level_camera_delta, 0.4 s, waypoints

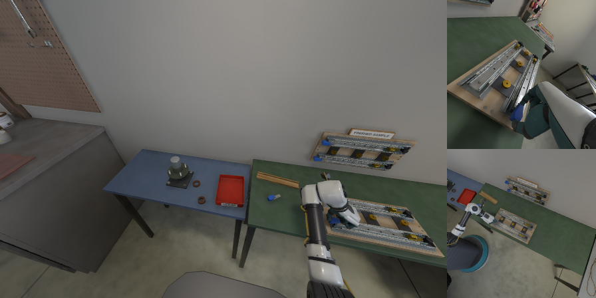R 476 638 294, 0 100 0, 98 1 -20, 20, tips 15 22 124, 14 69 125, 7 45 63, -10 42 56, -22 41 51. Base. Camera 698, 0 64 77, 100 0 0

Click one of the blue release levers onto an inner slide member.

R493508503500500500485t502522494i503478493m500499500r500500500l500500500 B500500500
